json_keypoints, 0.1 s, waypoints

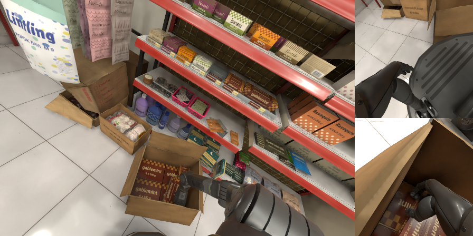R 157 -443 125, 0 -24 -97, -59 78 -19, 33, tips 17 22 125, 24 71 125, 6 71 125, -10 40 66, -21 39 59. L 170 131 304, -35 -13 -93, -91 28 31, 96, tips 15 12 123, 21 -106 124, 4 -106 125, -13 -107 122, -28 -104 102. Base. Head -48 29. Camera 287 -69 1048, 30 -65 -70, -66 -67 34
{"right": {"points": [157.6, -414.2, 241.3, 173.2, -464.2, 130.1, 141.6, -422.6, 119.8], "thumb": [17.2, 22.5, 124.8], "index": [23.6, 70.5, 125.0], "middle": [6.5, 71.0, 125.5], "ring": [-10.3, 40.1, 65.9], "little": [-21.5, 39.0, 59.4]}, "left": {"points": [212.4, 146.3, 415.7, 117.4, 147.3, 322.2, 222.8, 114.3, 286.7], "thumb": [15.1, 12.0, 123.1], "index": [21.1, -105.7, 124.2], "middle": [4.0, -106.2, 125.3], "ring": [-12.5, -106.9, 121.6], "little": [-28.1, -104.4, 102.2]}, "base": [0.0, 0.0, 0.000], "head": [-0.839, 0.498]}

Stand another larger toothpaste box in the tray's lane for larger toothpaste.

{"right": {"points": [171.0, -403.7, 240.3, 186.7, -453.7, 129.1, 154.9, -411.9, 118.7], "thumb": [12.1, 22.3, 124.1], "index": [23.6, 70.6, 125.0], "middle": [6.5, 71.1, 125.5], "ring": [-10.4, 40.3, 66.0], "little": [-21.5, 39.0, 58.5]}, "left": {"points": [212.6, 146.4, 415.5, 117.5, 147.4, 322.2, 222.8, 114.3, 286.6]}, "base": [0.2, 0.1, 0.000], "head": [-0.834, 0.501]}
